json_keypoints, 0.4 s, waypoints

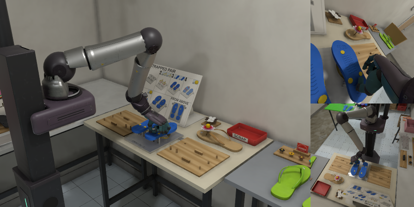R 493 -66 53, 0 -1 -100, 57 -82 0, 14, tips 17 26 107, 18 67 108, 7 44 74, -10 40 64, -22 40 58. Base. Camera -463 -1082 800, 63 68 -38, 73 -69 -3
{"arm": {"points": [492.8, -65.6, 172.9, 482.8, -52.2, 52.8, 502.2, -80.3, 53.0], "thumb": [17.1, 26.1, 106.7], "index": [17.6, 67.0, 107.9], "middle": [6.6, 43.6, 73.8], "ring": [-10.0, 40.4, 64.3], "little": [-22.1, 39.9, 58.1]}, "base": [0.0, 0.0, 0.000]}

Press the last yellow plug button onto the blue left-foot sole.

{"arm": {"points": [492.7, -65.1, 185.3, 482.7, -51.6, 65.3, 502.3, -80.0, 65.4], "thumb": [17.1, 26.3, 107.0], "index": [17.6, 67.2, 108.0], "middle": [6.6, 43.7, 73.5], "ring": [-10.0, 40.4, 65.8], "little": [-21.6, 38.9, 59.7]}, "base": [0.1, 0.1, 0.000]}
